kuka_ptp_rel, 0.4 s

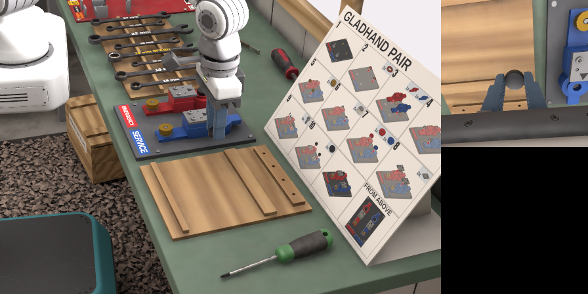R joints 49 34 94 0 51 -57, 433 -433 93, 0 -1 -100, -14 99 -1, 26. Torso joints 500. Base. Camera 193 -1447 775, 20 80 -57, 98 -20 5

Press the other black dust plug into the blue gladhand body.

PTP_REL {A1 -8.46, A2 -4.77, A3 9.42, A4 -0.02, A5 -4.67, A6 8.47}
GRIP(9.4)
